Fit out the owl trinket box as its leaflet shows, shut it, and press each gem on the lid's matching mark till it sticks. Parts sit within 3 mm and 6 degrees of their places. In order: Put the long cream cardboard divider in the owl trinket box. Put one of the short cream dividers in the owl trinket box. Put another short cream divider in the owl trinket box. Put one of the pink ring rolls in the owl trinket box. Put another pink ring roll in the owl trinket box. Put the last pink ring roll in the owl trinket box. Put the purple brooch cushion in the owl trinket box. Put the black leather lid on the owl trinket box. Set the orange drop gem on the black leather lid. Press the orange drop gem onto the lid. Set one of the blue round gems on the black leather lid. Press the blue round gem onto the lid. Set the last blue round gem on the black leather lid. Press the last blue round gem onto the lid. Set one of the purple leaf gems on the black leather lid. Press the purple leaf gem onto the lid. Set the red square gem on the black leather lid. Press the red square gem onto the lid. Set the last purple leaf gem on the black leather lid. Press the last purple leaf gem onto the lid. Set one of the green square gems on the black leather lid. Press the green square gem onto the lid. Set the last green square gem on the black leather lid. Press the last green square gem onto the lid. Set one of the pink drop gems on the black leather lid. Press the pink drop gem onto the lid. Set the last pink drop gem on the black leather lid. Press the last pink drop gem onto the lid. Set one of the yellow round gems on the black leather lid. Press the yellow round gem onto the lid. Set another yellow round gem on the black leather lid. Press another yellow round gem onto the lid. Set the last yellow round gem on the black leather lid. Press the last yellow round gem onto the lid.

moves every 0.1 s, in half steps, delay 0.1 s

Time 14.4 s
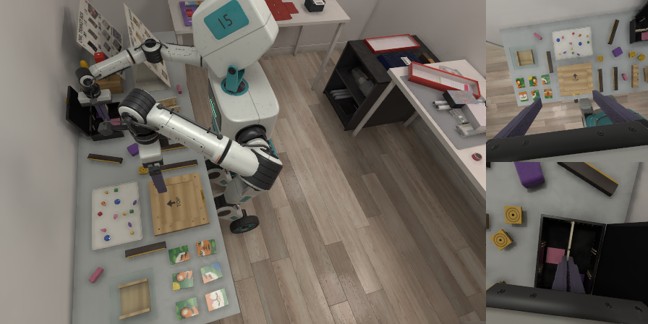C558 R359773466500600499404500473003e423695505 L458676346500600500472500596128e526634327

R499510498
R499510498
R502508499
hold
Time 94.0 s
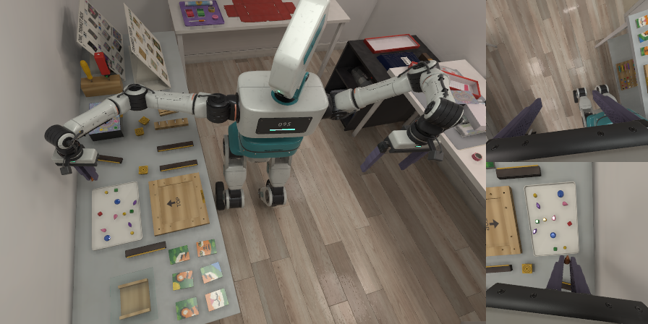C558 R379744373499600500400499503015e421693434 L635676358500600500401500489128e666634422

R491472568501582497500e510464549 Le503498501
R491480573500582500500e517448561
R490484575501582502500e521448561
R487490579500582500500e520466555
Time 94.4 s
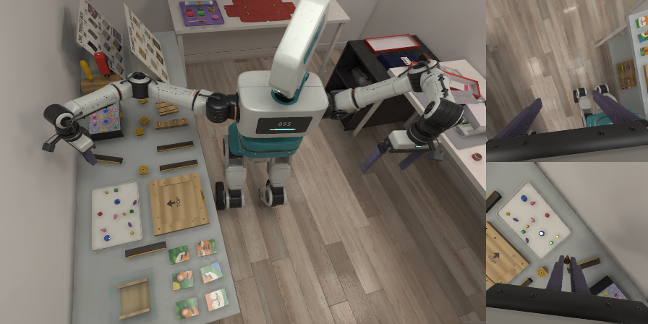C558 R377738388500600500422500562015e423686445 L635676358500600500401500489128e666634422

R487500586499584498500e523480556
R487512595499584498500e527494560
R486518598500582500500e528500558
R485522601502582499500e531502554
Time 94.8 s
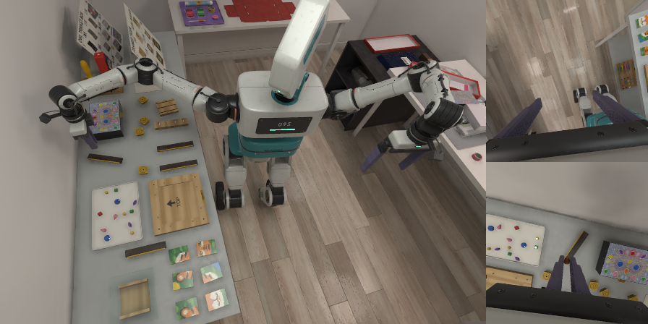C558 R374738407500600500474500597015e428682458 L635676358500600500401500489128e666634422

R485526605502582499500e528508549
R485528605500584500500
R487528604500584500500
R488526601502582499500
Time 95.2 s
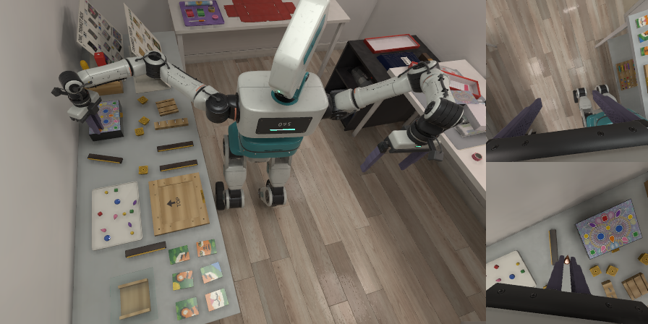C558 R371743430500600499537501593015e434683469 L635676358500600500401500489128e666634422

R487524595503582501500e521510527
R488524583503582501500e515512519
R489522574500582500500e509510513
R492520561500582500500e507506510
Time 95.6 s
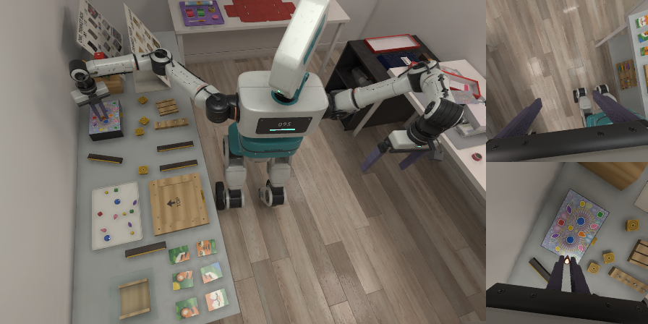C558 R368749451500600500585500553015e439685475 L635676358500600500401500489128e666634422

R493520551502582499500e508510507
R495520541502582499500
R495518534502584499500
R497516529500584500500
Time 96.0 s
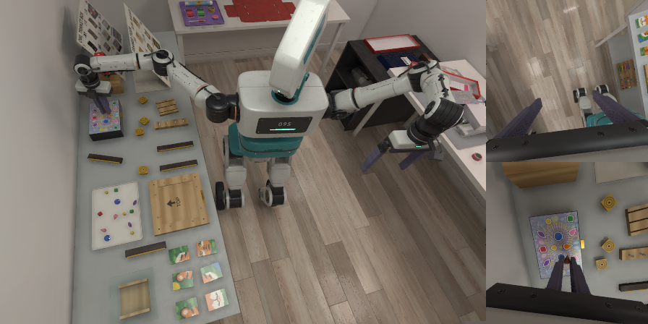C558 R366753462500600499600499492015e440687477 L635676358500600500401500489128e666633422

R498514522501582502500
R499514514500582500500
R498514510500582500500e500508500
R500514504500576500500e498512501
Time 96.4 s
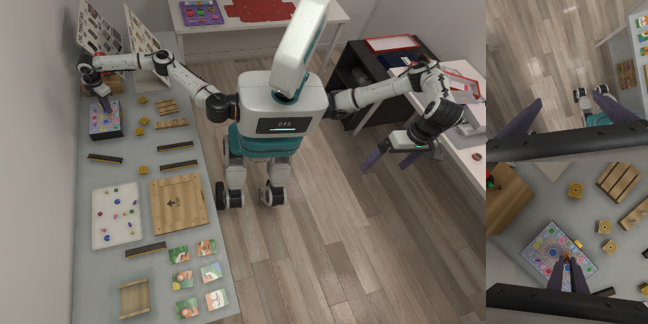C558 R366757468500600500576500435015e440687477 L635676358500600500401500489128e666634422

R501510502500566500500
R502506499500546500500
R501504497500524500500
R501504488499510498500e493456488
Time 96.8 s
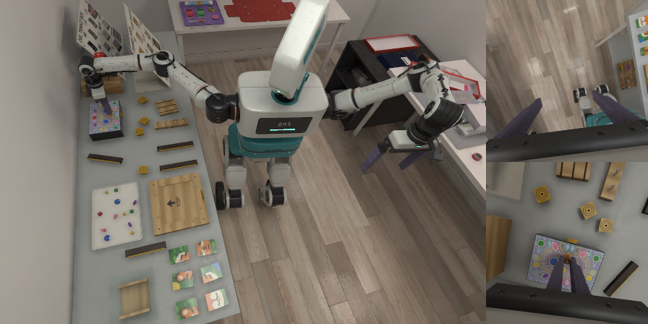C558 R366759468500600500536500407015e441689477 L635676358500600500401500489128e666634422

R500502496499512498500e488404468
R499498507500514500500e491422471
hold
hold
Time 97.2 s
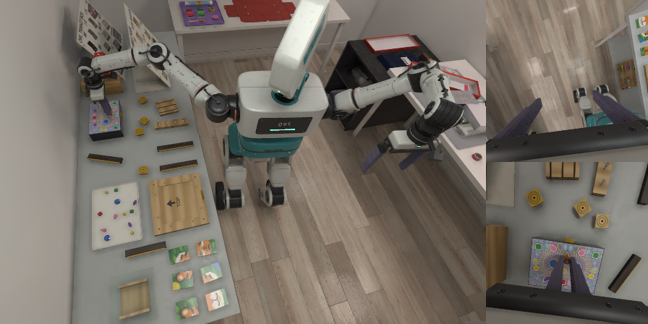C558 R366759468501600500527500404015e439676473 L635676358500600500401500489128e666634422

R500502500
hold
R500512500e499494494
R500524500500498500500e493496490
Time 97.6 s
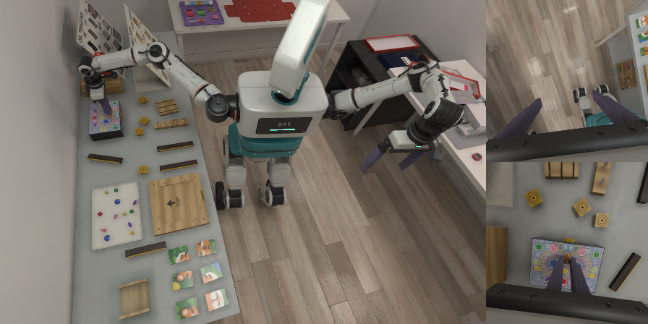C558 R366760468500600499526499404015e439675473 L635676358500600500401500489128e666634422

R497526499e493500490
R498522501e494504494
R500514500e498502496
hold
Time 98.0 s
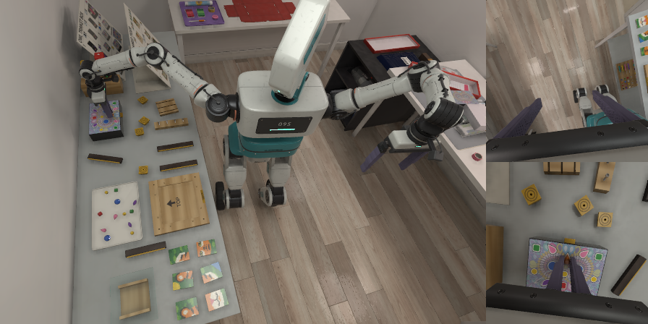C558 R366765468500600499527499404015e437675471 L635676358500600500401500489128e666634422

hold
hold
R500500500500500500515
R500500500500500500508
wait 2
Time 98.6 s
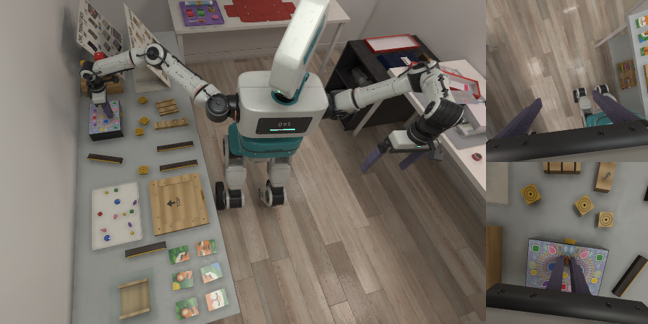C558 R366765468500600499527499404015e437675471 L635676358500600500401500489128e666634422

hold
hold
R500496500
R500486500
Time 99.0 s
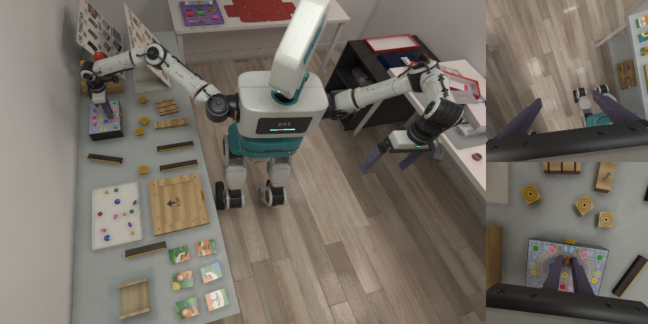C558 R366765468500600499527499404023e437675471 L635676358500600500401500489128e666634422

R501480497e501478493
R504486491e502474490
R505494484e502478490
R506500481e499482489
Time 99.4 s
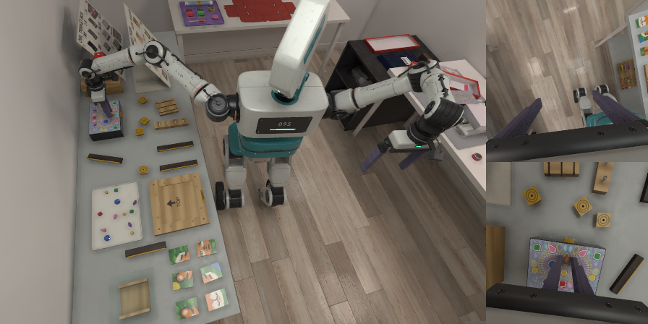C558 R366762467500600499527500404023e437671470 L635676358500600500401500489128e666634422

R505504484
R504508491
R499510498e496498493
R500512500e494496489
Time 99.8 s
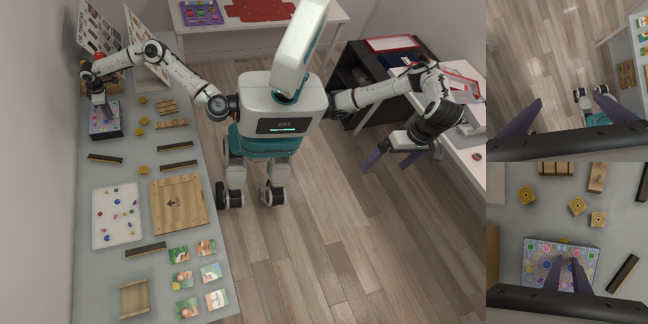C558 R367763464500600500527500404023e437669468 L635676358500600500401500489128e666634422

R500512500e495498491
hold
R500514500
hold
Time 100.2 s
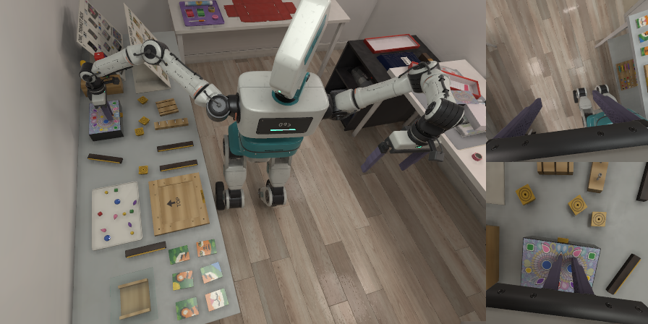C558 R367763464499600500527500404023e436668466 L636676358500600500401500489128e666634422

hold
hold
R502482495500498500500e503478492
R503458492500496500500e506456481
R502460495e506466486
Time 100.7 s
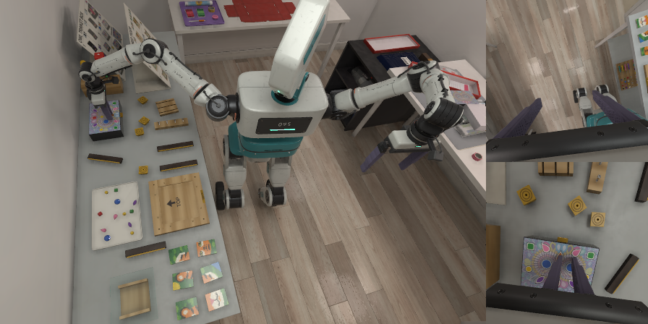C558 R367761463500600500528500404023e437666465 L635676358500600500401500489128e666634422

Re502490495
hold
hold
R508496469500484500516e501478484
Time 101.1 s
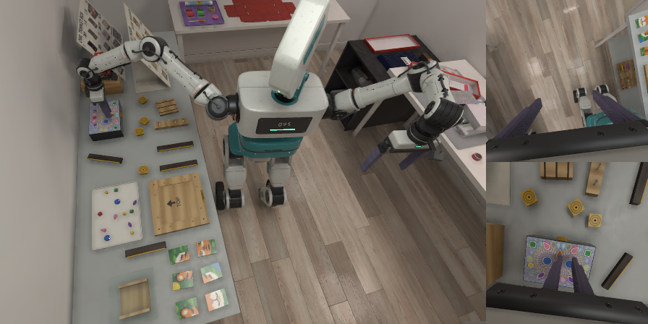C558 R367757463499600500529500404023e437661463 L635676358500600500401500489128e666634422

R519494433500466500500e501456463
R526498407500454500500e499448442
R530504394500446500500e498450431
R533506387500442500500e499464442
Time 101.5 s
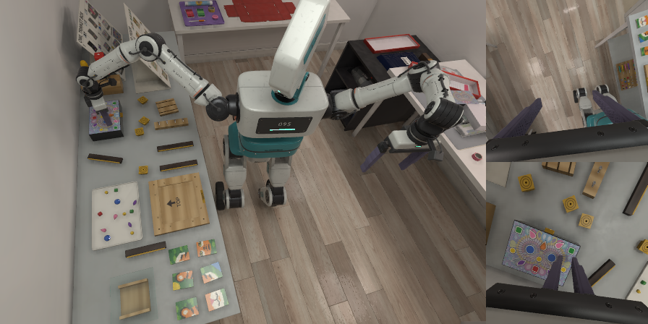C558 R371756447499600500553500415026e437654456 L635676358500600500401500489128e666634422

R532506386500442500500e500478462
R532506386499442498500e496490471
R532506386499442498500e493496470
R533506383499442498500e490500469
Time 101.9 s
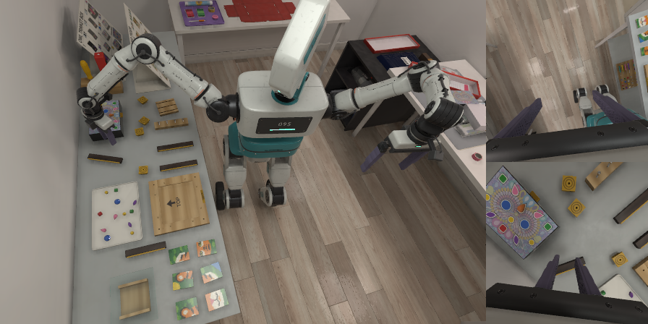C558 R379758422500600500585500447039e437648445 L635676358500600500401500489128e666634422

R533506383498442501500e488506468
R532506386498442501500e486510465
R532506386499442498500e482518462
R531506384499444498500e479524459
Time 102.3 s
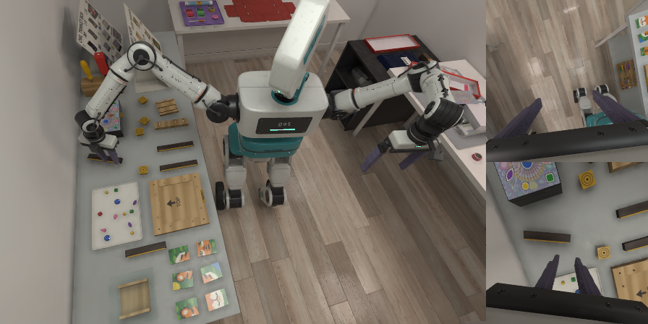C558 R386759396500600500599500490039e434649437 L635676358500600500401500489128e666634422

R531506384498444501500e478528458
R532506386498442501500e477534456
R532508388499444498500
R528520404499452498500
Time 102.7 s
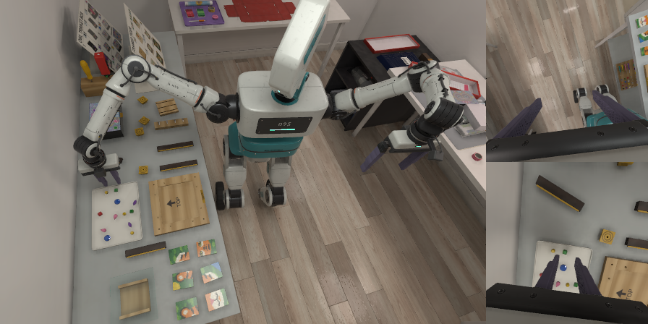C558 R393760371500600500594500533039e429655427 L635676358500600500401500489128e666634422

R522534425498462501500
R512542458498480501500
R503540485498494501500
R499522498
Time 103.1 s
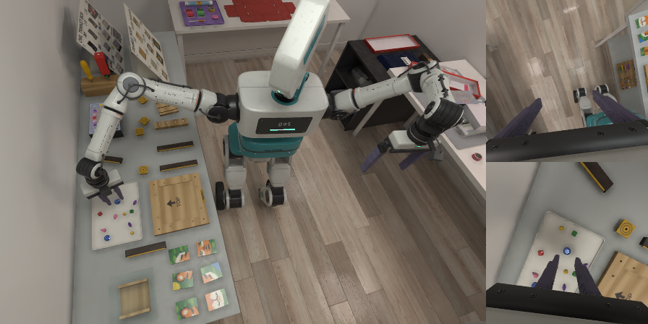C558 R397768357500600501584499554039e425665418 L635676358500600500401500489128e666634422

R499506503
R500500500
hold
R498504501500500500494
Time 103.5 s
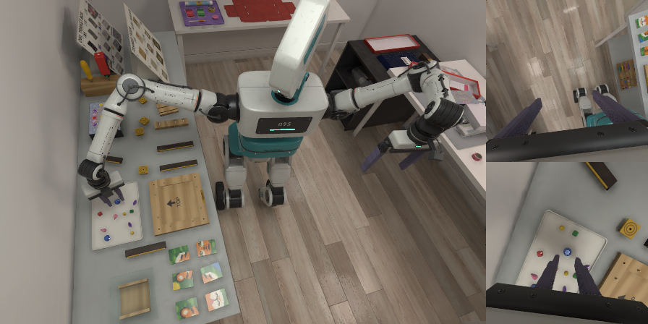C558 R397770358500600500584500554039e424667418 L635676358500600500401500489128e666634422

R493516508500498500500
R488532515
R491538514499498498500
R497536506
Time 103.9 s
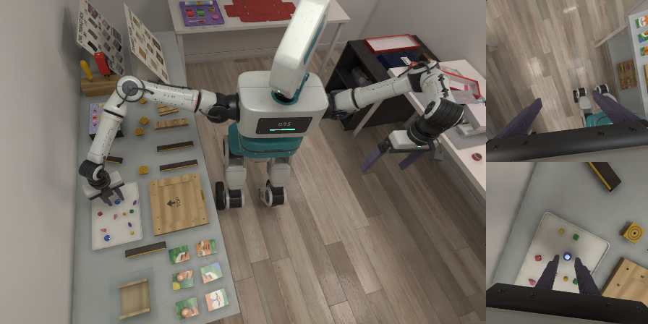C558 R395774360500600500584500555035e424668418 L635676358500600500401500489128e666634422

R499522503
hold
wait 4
R500500500500500500486
hold
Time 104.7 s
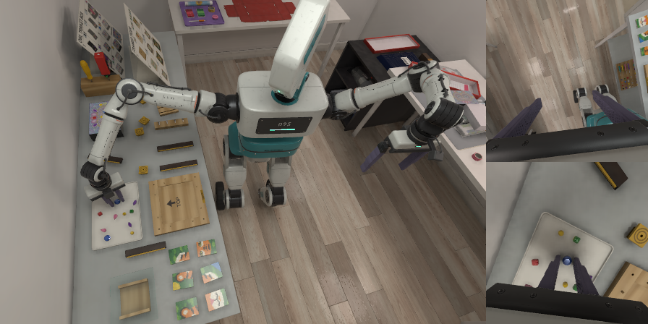C558 R395778360501600500583500555033e423671417 L635676358500600500401500489128e666634422

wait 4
R500500500500500500496
hold
hold
R500476500
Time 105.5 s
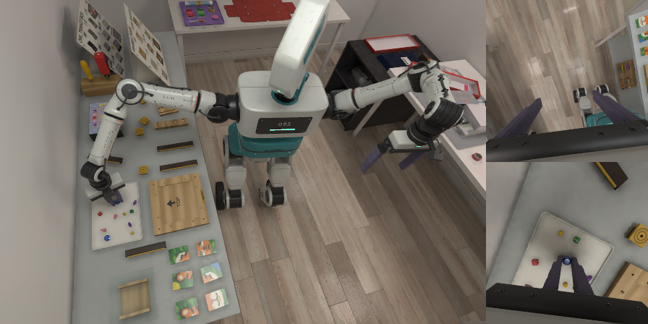C558 R395778360501600500583500555023e423671417 L635676358500600500401500489128e666634422

R499448503500498500500
R494424519500494500500
R487416541500488500500e518448543
R477438576500478500500
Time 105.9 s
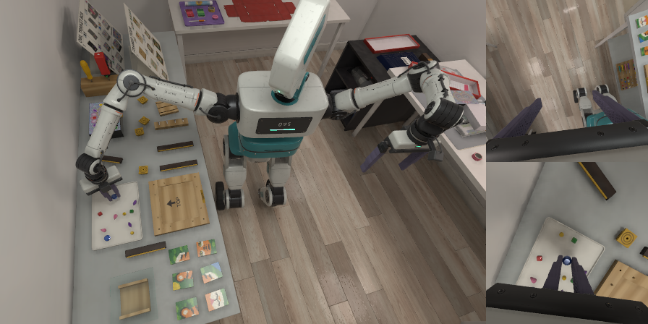C558 R394766363500600499582500558023e425664420 L635676358500600500401500489128e666634422

R468470607502470499500
R461488620502466499500
R461494623502464499500
R462494622500464500500
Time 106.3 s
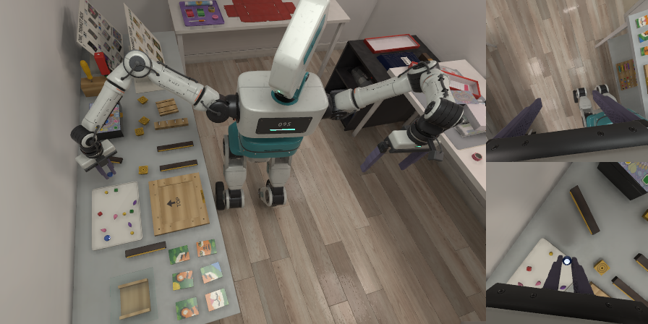C558 R387759386500600499566500575023e430655434 L635676358500600500401500489128e666634422

R462494622501464502500e516502569
R461494623503464501500e515512567
R461494620503466501500
R461494620503466501500
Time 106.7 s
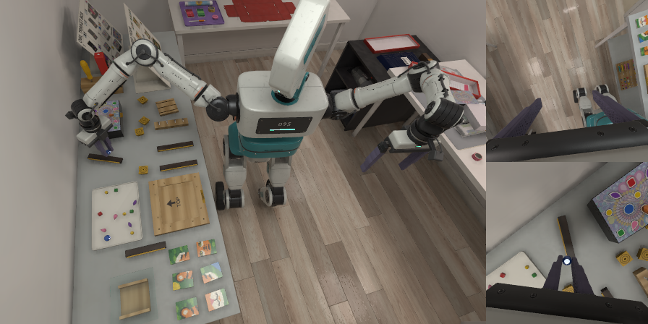C558 R378758413500600499544501590023e433656450 L635676358500600500401500489128e666634422

R461496623501468502500
R458500622500470500500
R460502621502470499500
R459504619503472501500e499546532
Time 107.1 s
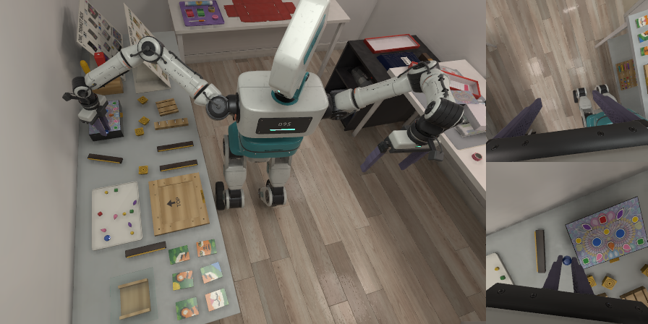C558 R370757440501600499521501598023e436661461 L635676358500600500401500489128e666634422

R459504619501474502500
R460506612501478502500
R464508598503482501500
R472508571503486501500
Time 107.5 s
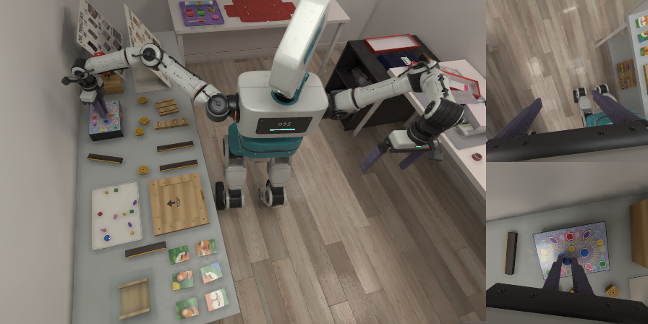C558 R361759465501600499503501600023e435673466 L635676358500600500401500489128e666634422

R480504547503490501500
R488502524
hold
hold
